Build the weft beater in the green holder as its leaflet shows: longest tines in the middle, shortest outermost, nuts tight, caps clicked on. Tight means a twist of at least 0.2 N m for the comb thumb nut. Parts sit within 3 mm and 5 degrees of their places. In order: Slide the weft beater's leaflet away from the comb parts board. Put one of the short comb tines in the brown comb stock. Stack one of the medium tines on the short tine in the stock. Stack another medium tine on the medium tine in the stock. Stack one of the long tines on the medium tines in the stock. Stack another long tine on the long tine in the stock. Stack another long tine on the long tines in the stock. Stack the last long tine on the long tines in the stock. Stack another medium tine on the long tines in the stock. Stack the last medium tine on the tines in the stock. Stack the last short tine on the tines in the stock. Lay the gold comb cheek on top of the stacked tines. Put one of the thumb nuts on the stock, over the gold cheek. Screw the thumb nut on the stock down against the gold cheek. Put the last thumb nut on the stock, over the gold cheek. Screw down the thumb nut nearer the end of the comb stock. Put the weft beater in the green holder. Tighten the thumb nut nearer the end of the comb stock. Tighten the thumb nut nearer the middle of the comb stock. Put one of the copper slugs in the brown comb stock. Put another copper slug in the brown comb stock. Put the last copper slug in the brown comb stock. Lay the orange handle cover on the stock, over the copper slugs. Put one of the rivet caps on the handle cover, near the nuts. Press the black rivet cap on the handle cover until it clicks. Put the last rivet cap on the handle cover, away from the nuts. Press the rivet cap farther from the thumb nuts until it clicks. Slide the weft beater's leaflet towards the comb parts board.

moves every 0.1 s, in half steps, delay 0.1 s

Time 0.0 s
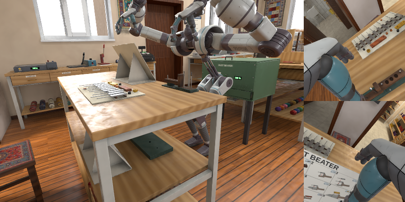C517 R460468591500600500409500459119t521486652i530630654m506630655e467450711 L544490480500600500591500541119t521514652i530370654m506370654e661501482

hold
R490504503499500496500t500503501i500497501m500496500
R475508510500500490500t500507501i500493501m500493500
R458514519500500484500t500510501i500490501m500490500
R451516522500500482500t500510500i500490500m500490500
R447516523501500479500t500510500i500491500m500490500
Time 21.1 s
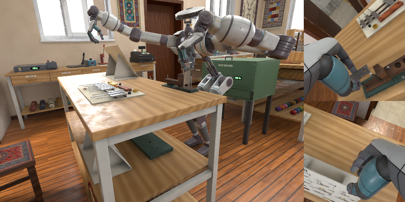C517 R388474653554584503426550456029t521533653i530583654m506583654e464463719 L546526469508599486584501554007t522460652i524421654m509444578e673507488

L500508500
L500510500
L500510500
L501510502
L501510502
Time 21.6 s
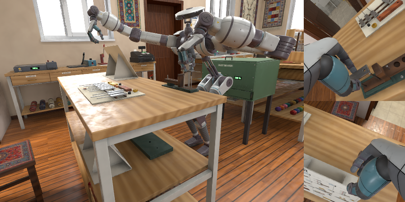C517 R388474653554584503426550456029t521533653i530583654m506583654e464463719 L546528469508599487584500554007t522460652i524421654m509444578e674508488

L500510500
L500510500
L500510500
L500510500
L500510500
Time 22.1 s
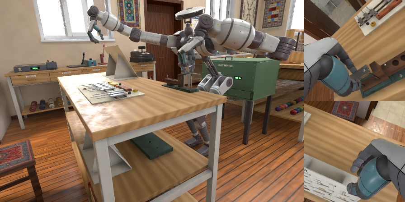C517 R388474653554584503426550456029t521533653i530583654m506583654e464463719 L546530469508599487584500554007t522460652i524421654m509444578e674509489

L500512500
L500512500
L500510500
L500510500
L500508500
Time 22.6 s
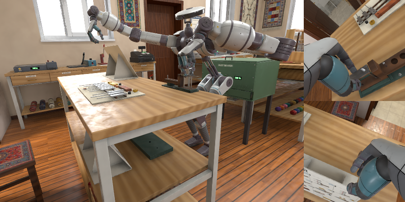C517 R388474653554584503426550456029t521533653i530583654m506583654e464463719 L546533469508599487584500554007t522460652i524421654m509444578e675510489

L500506500
hold
hold
hold
L500510500
L500524500
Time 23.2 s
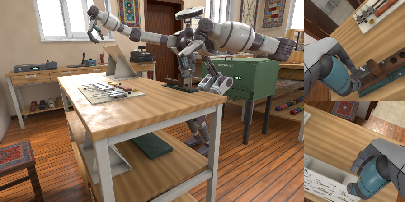C517 R388474653554584503426550456029t521533653i530583654m506583654e464463719 L546535469508599487584500554007t522460652i524421654m509444578e675510490

L500534500
L500538500
L501538502
L501536502
L498528501
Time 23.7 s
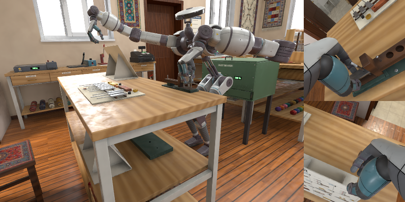C517 R388474653554584503426550456029t521533653i530583654m506583654e464463719 L546544469508599487584500554007t522460652i524421654m509444578e677513491

L500518500
hold
L500502500
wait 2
Lt501495499i500506499
Lt499500500i500501500
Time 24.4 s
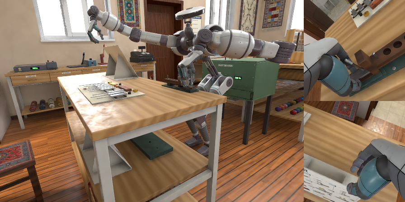C517 R388474653554584503426550456029t521533653i530583654m506583654e464463719 L546547469508599487584500554007t522460652i524421654m509444578e677514491

Lt500501500i500499500
hold
Lt501500500i500499500
Lt500505500i499496500m500501504
Lt500506500m500500507
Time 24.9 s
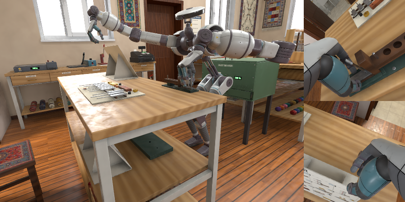C517 R388474653554584503426550456029t521533653i530583654m506583654e464463719 L546547469508599487584500554009t522462653i523420654m509444578e677514491

Lm500500507
Lm500500505
Lm500499504
Lm500500503
Lm500500503
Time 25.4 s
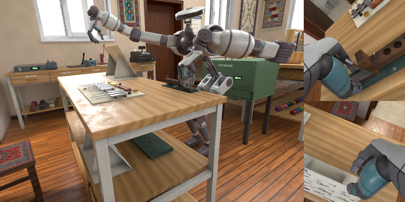C517 R388474653554584503426550456029t521533653i530583654m506583654e464463719 L546547469508599487584500554016t522467653i523416654m509445587e677514491

Lm500500503
hold
Lm500500502
L500490500t500501500m500501502
L500472500t500496499i501505499m500501500
L500446500t500501500i500500501m500500501
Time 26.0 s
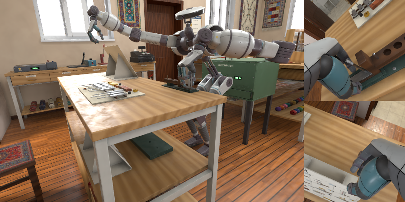C517 R388474653554584503426550456029t521533653i530583654m506583654e464463719 L546546469508599487584500554016t522468653i523416654m509445592e677513491

L500420500t500497500i500503500m499500500
L498404501t500490498i501510497m500500497
L497402500t500502501i500500499m500500501
L486420496500508500500t499504501i499495501
L465448490500520500500t500506502m500500502
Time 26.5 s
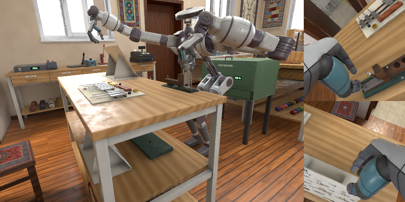C517 R388474653554584503426550456029t521533653i530583654m506583654e464463719 L546527469508599487584501554006t522461652i524423653m509446591e673509488

L441474482499532498500
L418494477500542497500
L406502474500550500500
L402504472501552502500
L402506472501554502500e432414478
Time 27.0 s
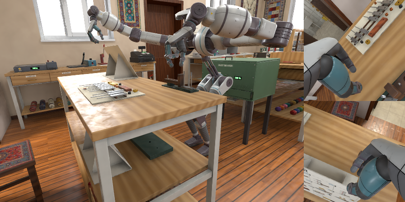C517 R388474653554584503426550456029t521533653i530583654m506583654e464463719 L527519464504599484597499522016t521468654i523417655m509446593e663492482

L401510471500554503500e421416482
L399516472500554503500e408420486
L401518468500554503500e397428489
L402524469501554502500e383446490
L401528468501552502500e373464494
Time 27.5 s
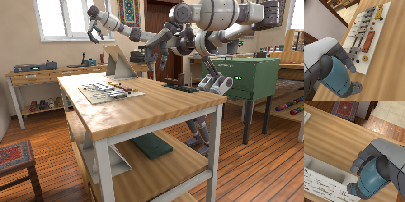C517 R388474653554584503426550456029t521533653i530583654m506583654e464464718 L502522456497599484597499475016t521467654i523417655m509446593e641470478

L399530469500552503500e363484497
L399532469500552503500e354504502
L401536471498552501500
L405536472498552501500
L409534474498548501500
